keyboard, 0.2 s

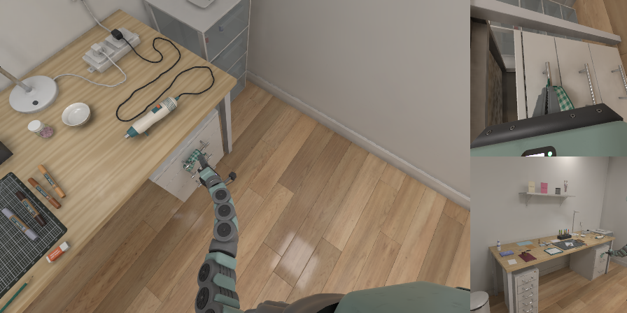R -152 865 328, -43 38 82, 41 89 -20, 2. Base. Camera 1401, 0 93 36, 100 0 0

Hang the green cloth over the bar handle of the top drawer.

> d4 f11 s3 k4 e3 j6 x2
